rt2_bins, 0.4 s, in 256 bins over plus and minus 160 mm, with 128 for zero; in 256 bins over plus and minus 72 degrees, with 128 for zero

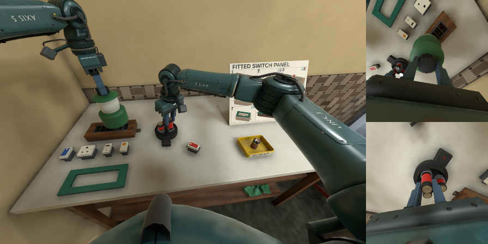R 540 -17 888, 11 7 -99, -61 79 -1, 25. L 583 220 1035, 0 0 -100, 89 46 0, 41. Base. Head -9 41. Camera 113 -12 1250, 74 -11 -66, -15 -99 0

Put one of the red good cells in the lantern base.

0 128 128 124 128 128 128 211 128 128 128 128 128 128 180 128 128 128 128 128
